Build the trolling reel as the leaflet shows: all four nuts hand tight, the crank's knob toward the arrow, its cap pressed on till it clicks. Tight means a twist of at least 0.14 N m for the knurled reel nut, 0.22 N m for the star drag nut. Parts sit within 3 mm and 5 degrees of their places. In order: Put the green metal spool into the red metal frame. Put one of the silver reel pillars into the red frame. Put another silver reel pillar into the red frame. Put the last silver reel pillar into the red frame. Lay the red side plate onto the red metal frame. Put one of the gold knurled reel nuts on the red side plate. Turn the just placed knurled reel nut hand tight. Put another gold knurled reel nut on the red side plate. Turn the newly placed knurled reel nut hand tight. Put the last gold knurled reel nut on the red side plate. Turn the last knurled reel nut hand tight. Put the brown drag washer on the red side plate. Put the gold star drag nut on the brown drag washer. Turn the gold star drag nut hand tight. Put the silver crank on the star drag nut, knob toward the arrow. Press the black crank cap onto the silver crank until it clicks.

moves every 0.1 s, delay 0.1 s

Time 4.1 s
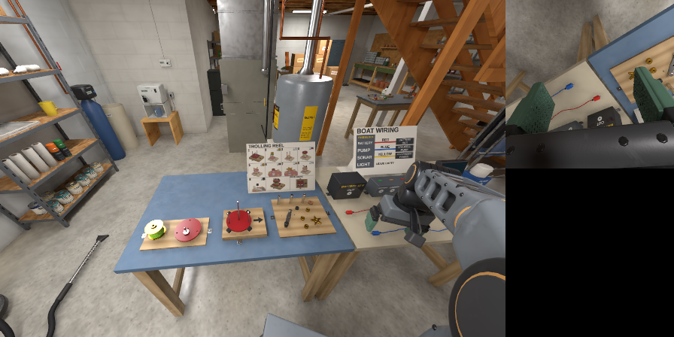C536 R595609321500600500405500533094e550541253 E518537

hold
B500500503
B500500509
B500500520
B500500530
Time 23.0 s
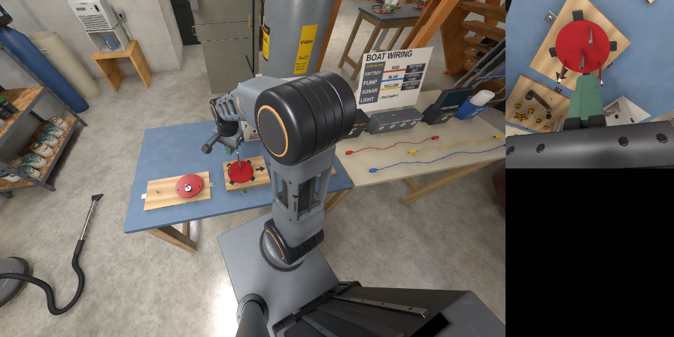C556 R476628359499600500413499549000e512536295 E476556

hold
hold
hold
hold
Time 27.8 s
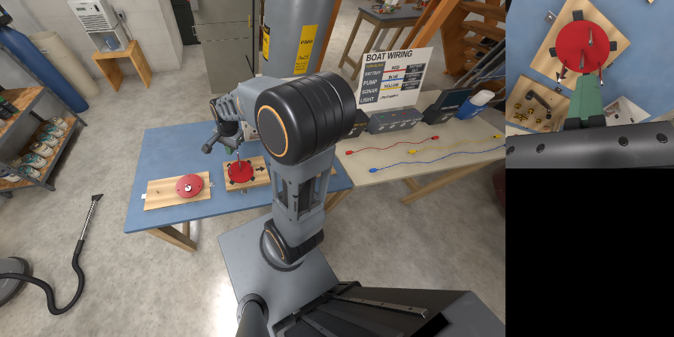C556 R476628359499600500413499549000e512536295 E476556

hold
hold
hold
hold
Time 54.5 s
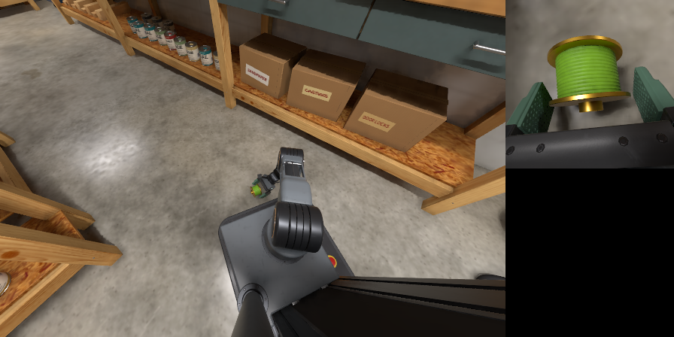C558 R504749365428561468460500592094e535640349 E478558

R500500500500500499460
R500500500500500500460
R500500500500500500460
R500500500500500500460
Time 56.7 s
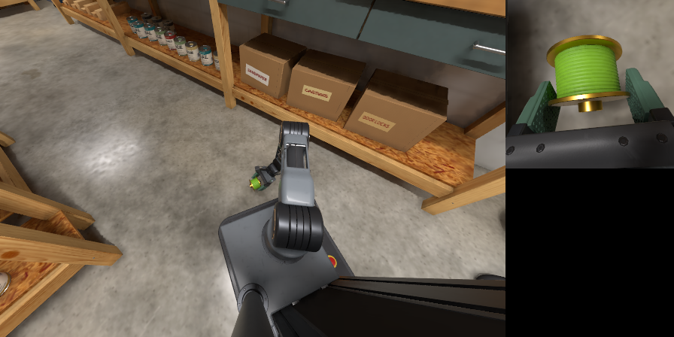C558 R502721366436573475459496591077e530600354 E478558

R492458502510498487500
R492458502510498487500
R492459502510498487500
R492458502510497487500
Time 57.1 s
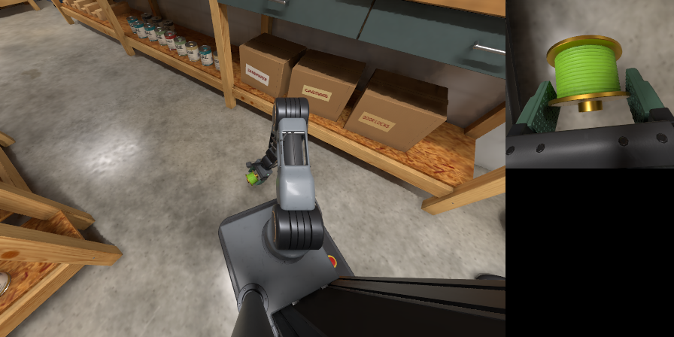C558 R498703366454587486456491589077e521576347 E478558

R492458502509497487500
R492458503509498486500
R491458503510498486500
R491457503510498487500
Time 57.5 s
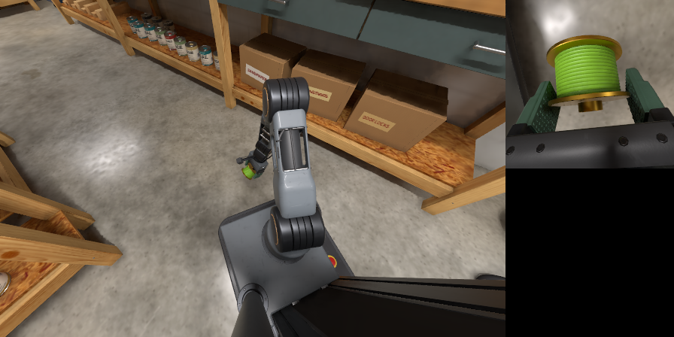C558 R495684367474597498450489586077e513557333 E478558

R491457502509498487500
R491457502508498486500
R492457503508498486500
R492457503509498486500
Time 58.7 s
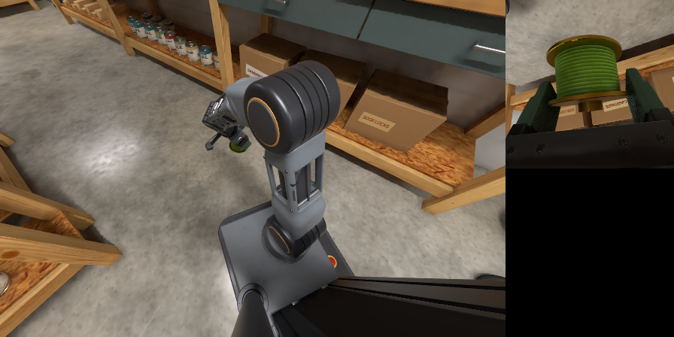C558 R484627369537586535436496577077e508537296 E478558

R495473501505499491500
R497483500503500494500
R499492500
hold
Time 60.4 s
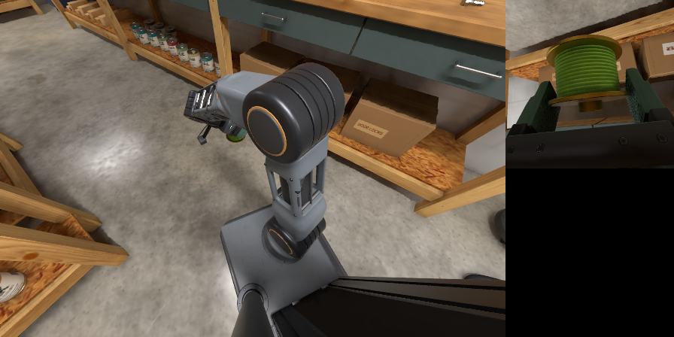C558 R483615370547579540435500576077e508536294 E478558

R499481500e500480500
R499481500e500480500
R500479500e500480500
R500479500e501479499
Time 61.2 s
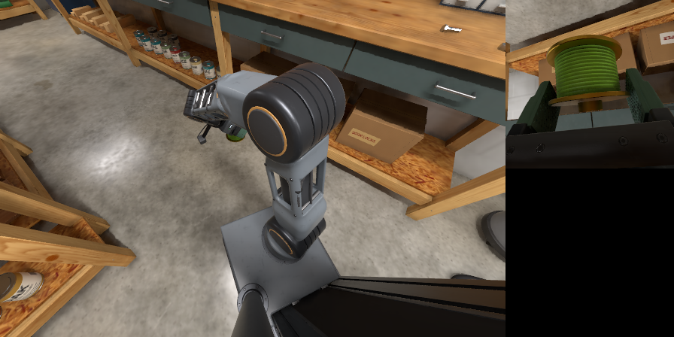C558 R483615370547579540435500576077e508536294 E478558

R500479500e500480499
R500479500e501480499
R500481500e500480500
R500480500e500479500
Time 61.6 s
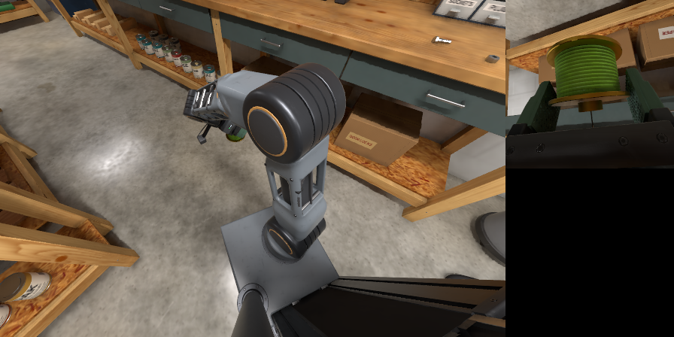C558 R483615370547579540435500576077e508536294 E478558

R500479500e500479500
R500479500e500479500
R500478500e500479499
R500479499e500479499
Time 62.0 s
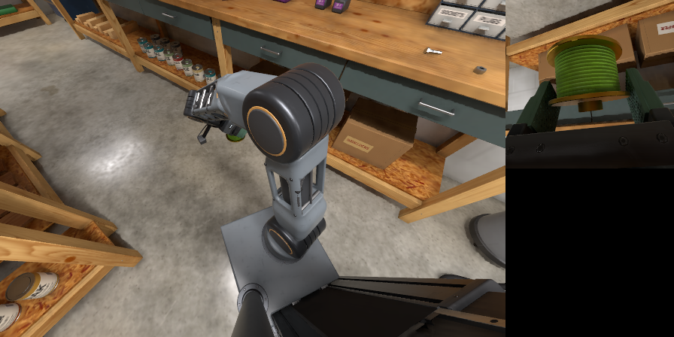C558 R483615370547579540435500576077e508536294 E478558

R500478499e501479499
R500479500e500479500
R500478500e500479500
R500479500e500479500
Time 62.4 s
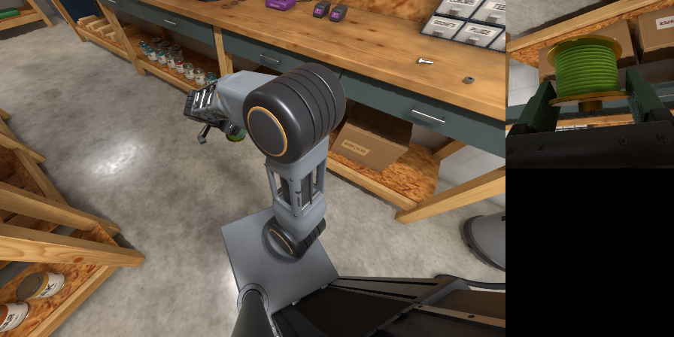C558 R483615370547579540435500576077e508536294 E478558

R500478500e500479500
R500478500e500479500
R500480500e500479500
R500480500e500479500
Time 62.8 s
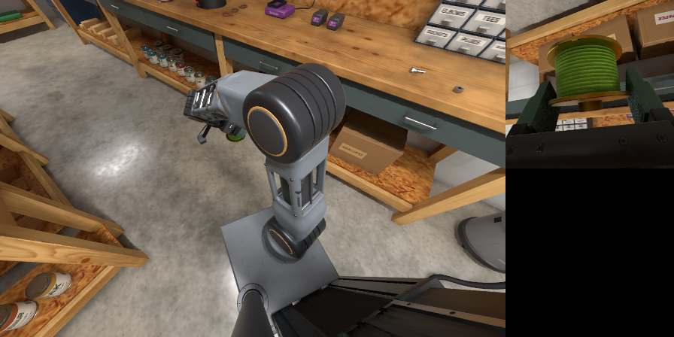C558 R483615370547579540435500576077e508536294 E478558

R500478500e500479499
R500478500e500479499
R500479500e500479500
R500479500e500479500
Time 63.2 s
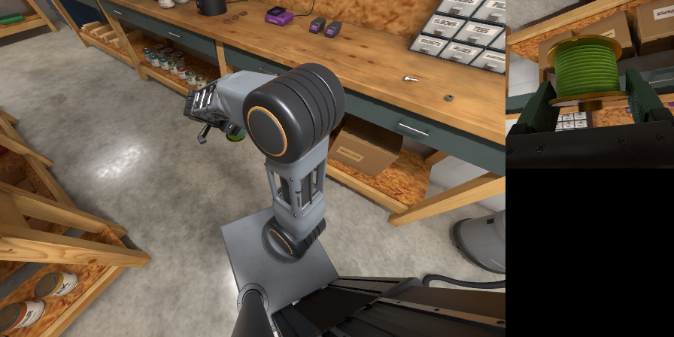C558 R483615370547579540435500576077e508536294 E478558

R500479500e500479500
R500479500e500479500
R500479500e500479500
R500478500e500479499
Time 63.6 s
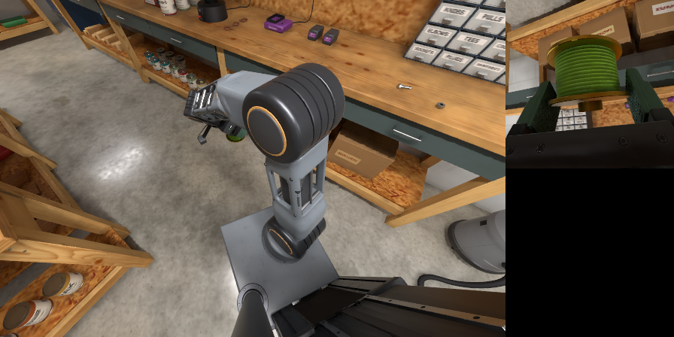C558 R483615370547579540435500576077e508536294 E478558

R500479500e500479500
R500482500e499479501
R500486499e498481502
R500489500e499486500
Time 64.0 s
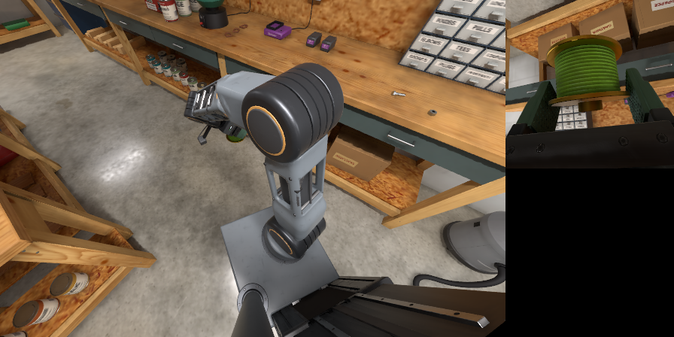C558 R483617370547579540435500576077e508536294 E478558

R500492500e500492500
R500494500
hold
hold
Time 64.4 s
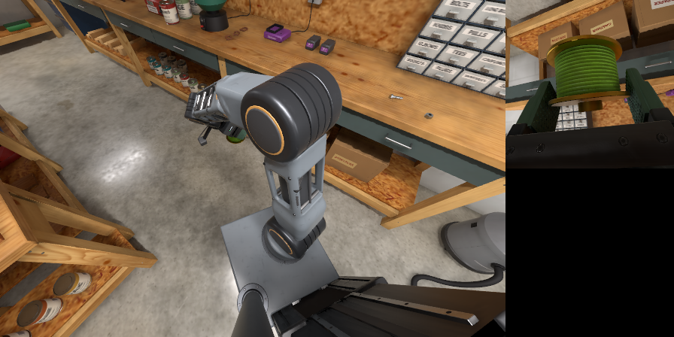C558 R483617370547579540435500576077e508536294 E478558

R500499500
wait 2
R500498500
R500492500e500493500
R500485500e500484500
R500478500e500479499
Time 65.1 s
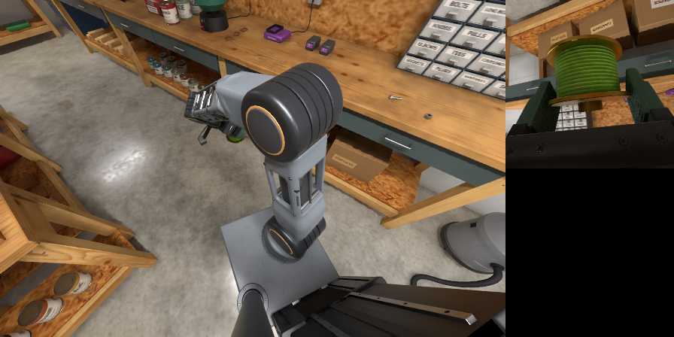C558 R483617370547579540435500576077e508536294 E478558

R500474499e502478498
R500474499e502478498
R500477500e501479499
R500480501e500480500
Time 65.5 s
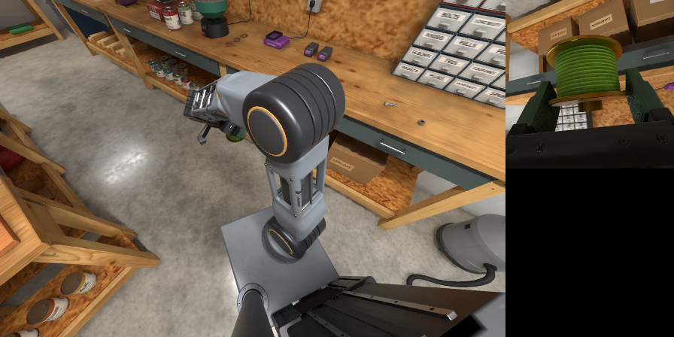C558 R483615370547579540435500576077e508536294 E478558

R500480500e500480500
R500479500e500480499
R500479500e500480499
R500481500e500480500
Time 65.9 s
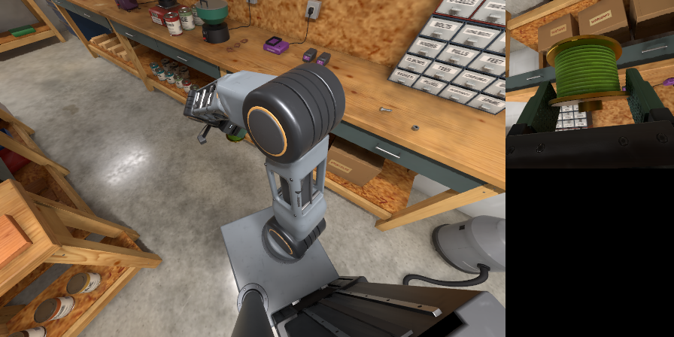C558 R483615370547579540435500576077e508536294 E478558

R500486500e498481502
Re498488502
hold
hold
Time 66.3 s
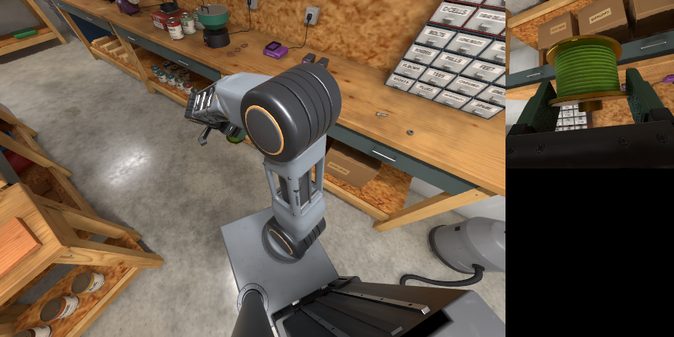C558 R483617370547579540435500576077e508537295 E478558

hold
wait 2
B500500502
B500500506
B500500512
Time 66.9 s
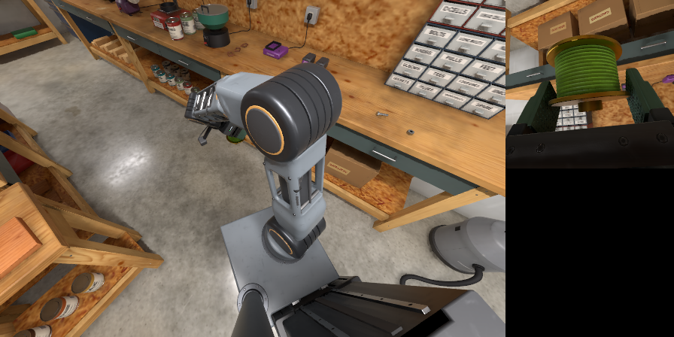C558 R483617370547579540435500576077e508536294 E478558

B500500517
B500500521
R499499499 B500500525
B500500530
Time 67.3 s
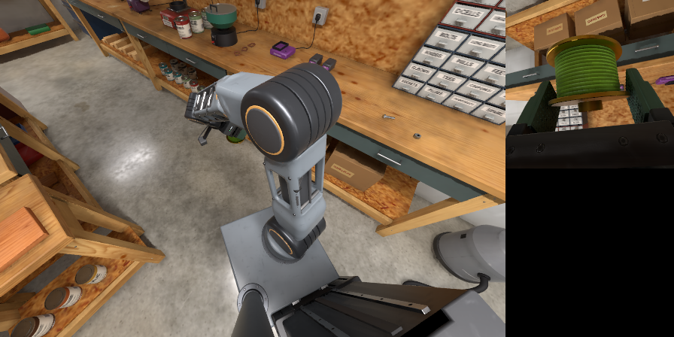C558 R483617370547579540435500576077e507536294 E478558

B500500535
B500500539
B500500543
B500500547
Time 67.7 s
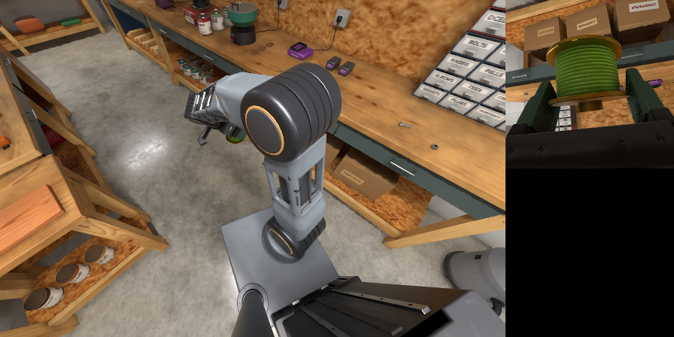C558 R482617370547579540435500576077e507536294 E478558

B500500551
B500500555
B500500558
B500500561
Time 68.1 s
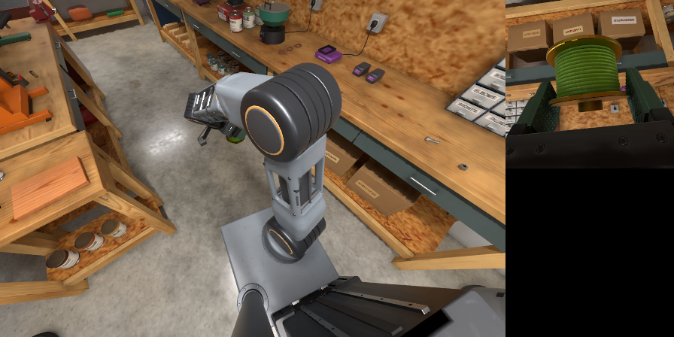C558 R482617370547579540435500576077e507536294 E478558

R499499500500499500500 B500500565
B500500568
R500499499 B500500571
B500500573
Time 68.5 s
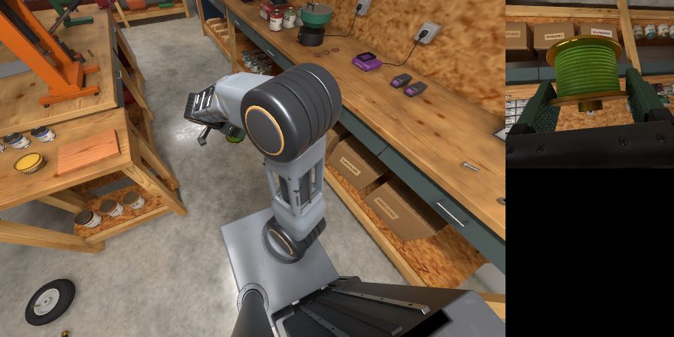C558 R482617370546579540434500575077e507536294 E478558

B500500577
B500500578
B500500580
B500500583
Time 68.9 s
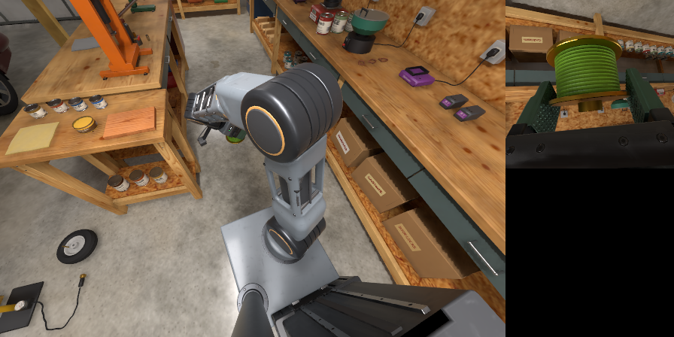C558 R482617369546579541434500575077e507536294 E478558

B500500584
B500500585
B500500586
B500500586
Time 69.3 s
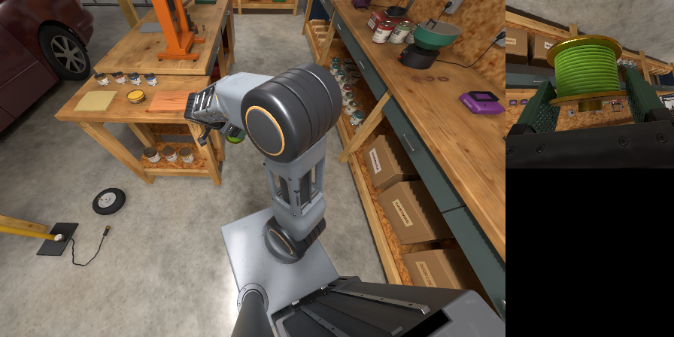C558 R482617369546579540434500575077e507536294 E478558

B500500587
B500500587
B500500587
B500500587
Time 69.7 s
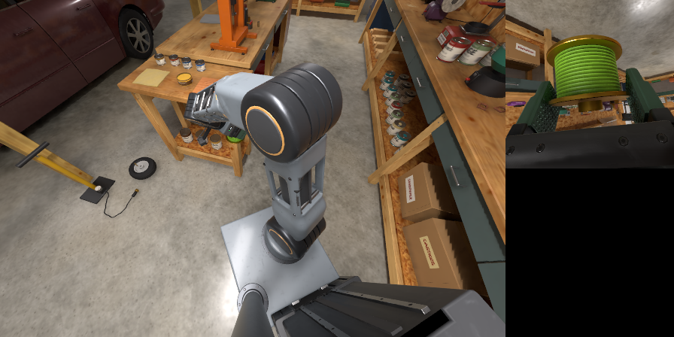C558 R482617369546579540434500575077e507536294 E478558

B500500586
B500500585
B500500584
B500500582
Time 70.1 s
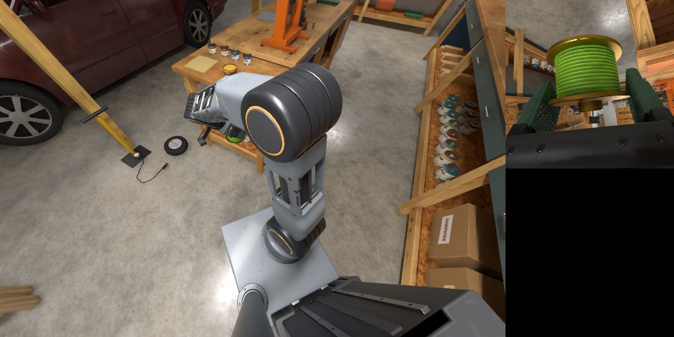C558 R482617369546579540434500575077e507536294 E478558

B500500581
B500500578
B500500576
B500500574
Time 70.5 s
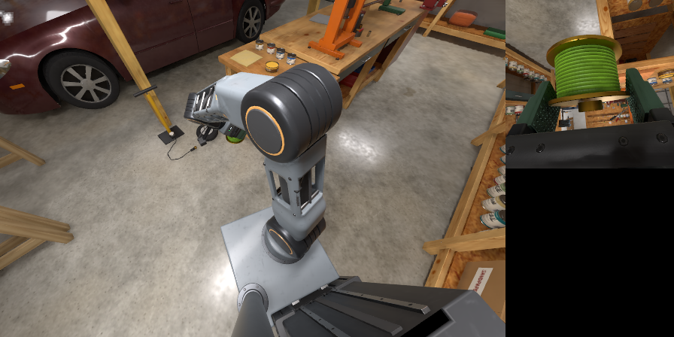C558 R482617369546579541434500575077e507536294 E478558

B500500571
B500500568
B500500565
B500500561
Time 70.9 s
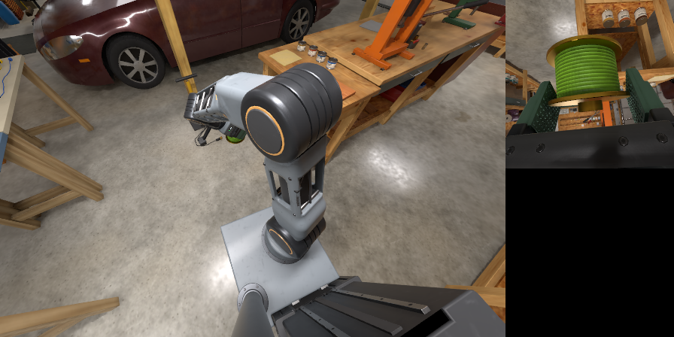C558 R482617369546579541434500575077e507536294 E478558

B500500558
B500500554
B500500550
B500500546
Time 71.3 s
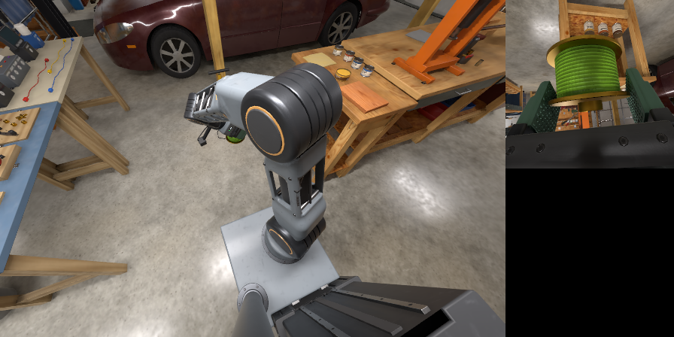C558 R482617369546579541434500575077e507536294 E478558

B500500542
B500500538
B500500534
R501499501 B500500529
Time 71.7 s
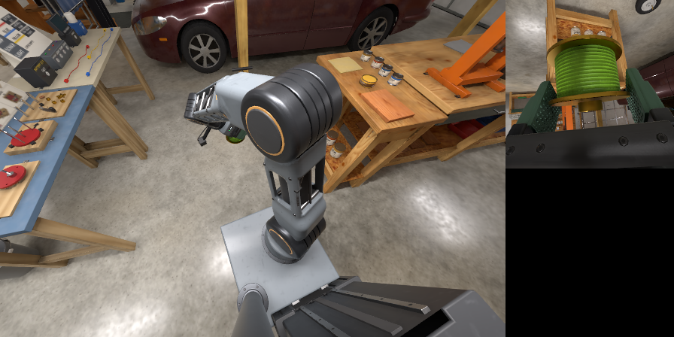C558 R482617369546579541434500575077e508536294 E478558

B500500525
B500500520
B500500515
R500500500500501500500 B500500510
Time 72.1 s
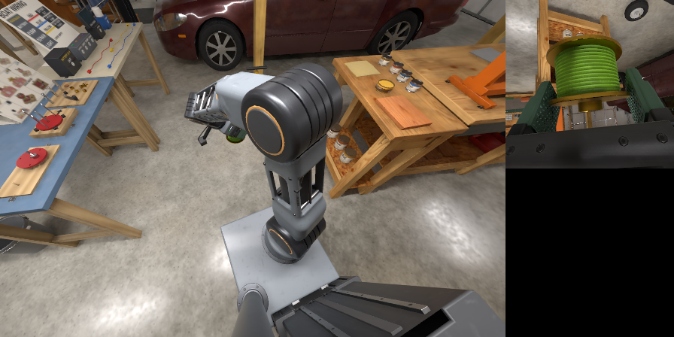C558 R483617370546579541434500575077e508536294 E478558

B500500506
hold
B503500501
B508500501
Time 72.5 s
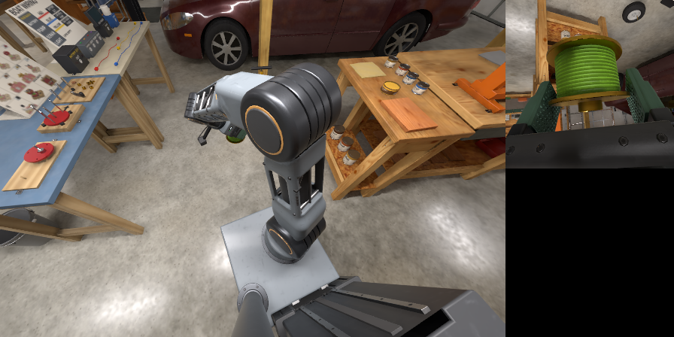C558 R483617370547579540435500576077e507536295 E478558

B513500503
B517500504
B521500506
R500499500 B525500507
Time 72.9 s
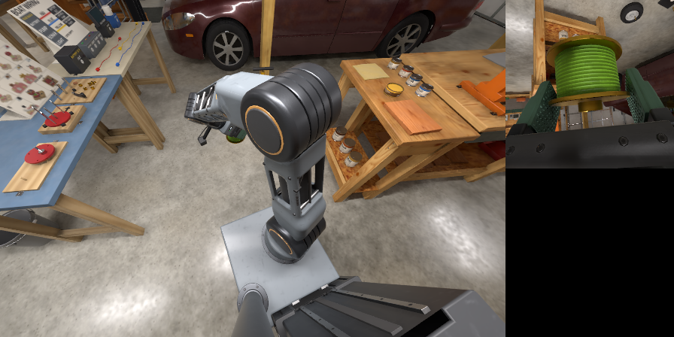C558 R483617370547579540435500576077e507536296 E478558

B529500508
B533500509
B537500511
B541501512
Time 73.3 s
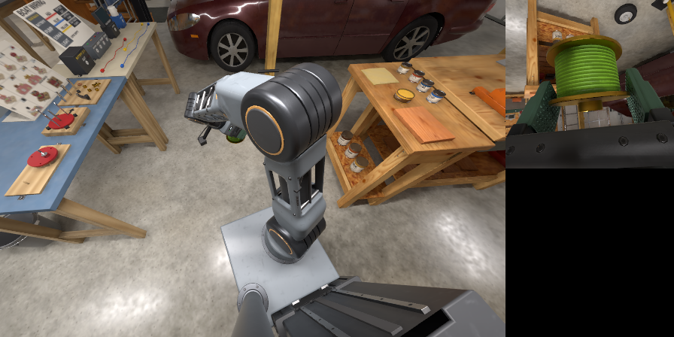C558 R483617370547579540435500576077e507536297 E478558

B544501513
B548501512
B551501512
B555501513
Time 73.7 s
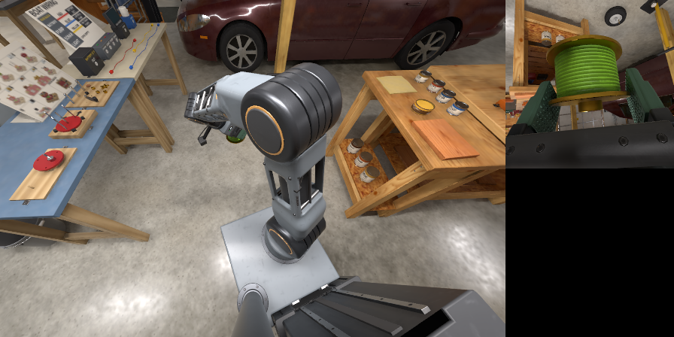C558 R483617370547579540435500576077e506536297 E478558

B558501514
B560501515
B562501517
B565501517
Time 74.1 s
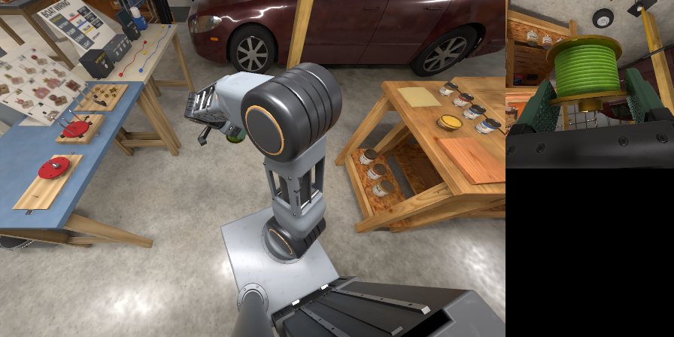C558 R483617370547579540435500576077e506536298 E478558

B567501518
B569501518
B570501519
B571501519
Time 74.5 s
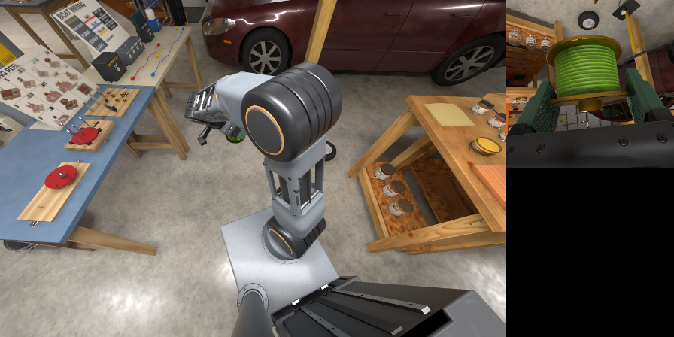C558 R483617370547579540435500576077e506536298 E478558

B573502520
B574502520
B574502519
B575501519
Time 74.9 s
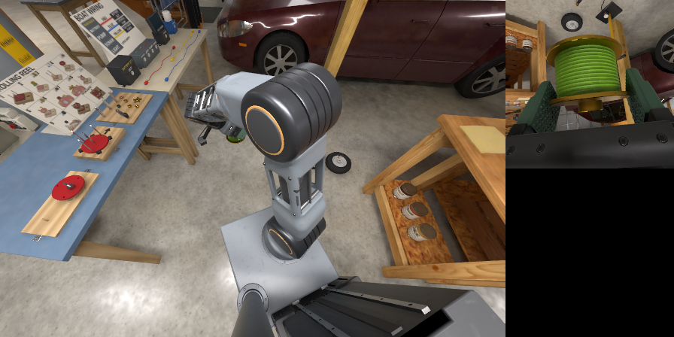C558 R483617370547579540435500576077e506536298 E478558

B575501519
B575502520
B574502521
B574501519
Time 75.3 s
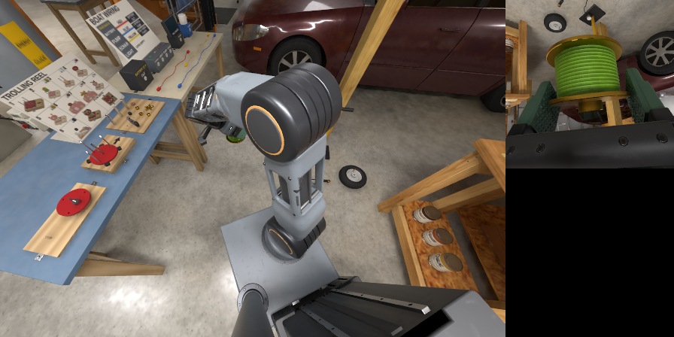C558 R483617370547579540435500576077e506536298 E478558

B573501517
B571501519
B570502519
B569502519
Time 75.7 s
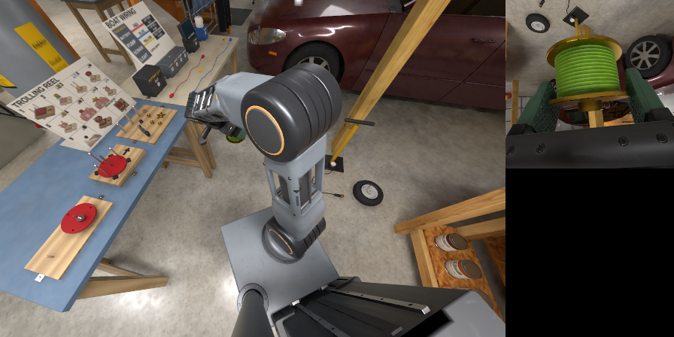C558 R483617370547579540435500576077e506536298 E478558

B566501517
B564501515
B562501517
B560501517
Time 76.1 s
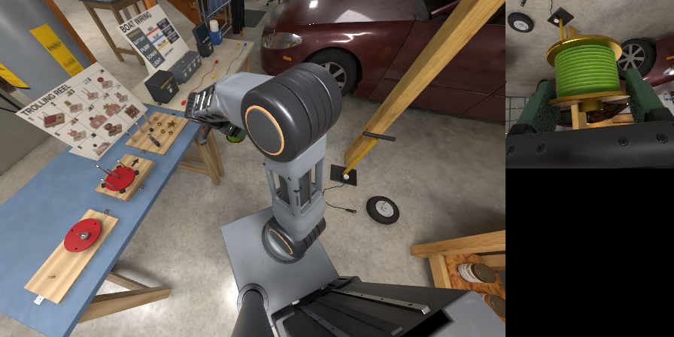C558 R483617370547579540435500576077e506536297 E478558

B557501515
B554501514
B550501513
B547501512
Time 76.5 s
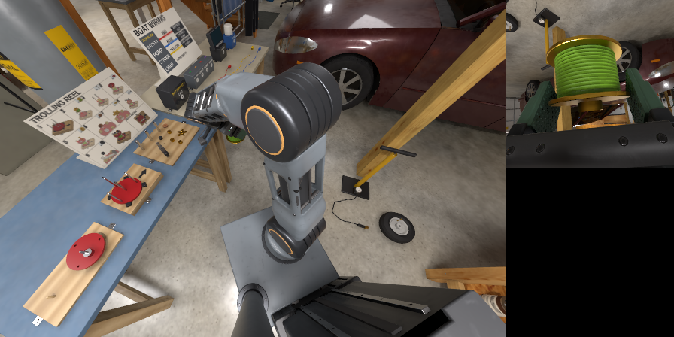C558 R483617370547579540435500576077e507536297 E478558

B543501511
B540501510
B536501508
B532500507
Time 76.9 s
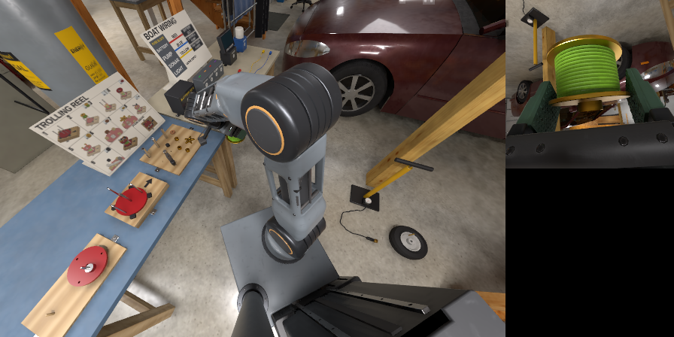C558 R483617370547579540435500576077e507536296 E478558

B528500506
B525500507
B520500506
B516500504
